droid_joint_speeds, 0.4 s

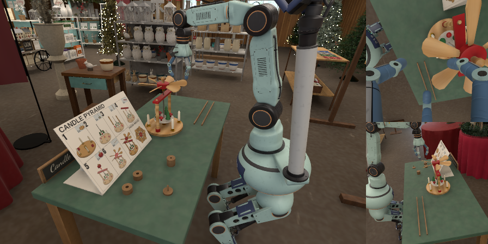R joints 32 -3 91 6 82 27, 350 -198 349, 0 -2 -100, 50 -86 1, 80, tips 0 -48 147, 41 24 146, -42 24 147. Torso joints 139. Base. Camera 292 836 624, 4 -88 -47, -100 -6 2

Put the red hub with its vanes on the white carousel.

done
